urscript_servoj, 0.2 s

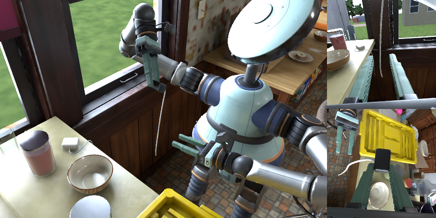R joints 132 64 -72 108 -54 85 -40, 352 -175 341, 45 60 -66, 82 1 57, 29. L joints 106 41 -115 134 116 15 154, 320 -85 133, 11 -99 -9, -99 -11 0, 32. Torso joints 371. Camera 877 298 792, -61 -50 -61, -65 76 3
servoj([2.3102, 1.1198, -1.2574, 1.8887, -0.9423, 1.4748, -0.6941]) # right
rq_move(162) # right
servoj([1.8499, 0.7146, -2.0063, 2.3374, 2.0225, 0.2652, 2.6914]) # left
rq_move(154) # left
set_torso([0.371])

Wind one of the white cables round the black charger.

rq_move(255) # right
